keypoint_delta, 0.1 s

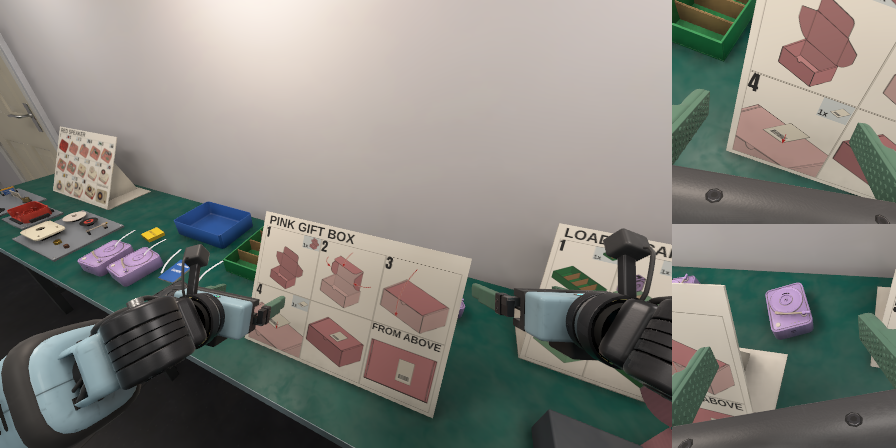R 275 308 278, 3 56 83, 100 1 -4, 110. L -159 381 336, 19 58 79, 97 1 -24, 110. Base. Camera 569, 0 55 83, 100 0 0

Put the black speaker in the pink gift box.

R499500500 L499500500 B504487505
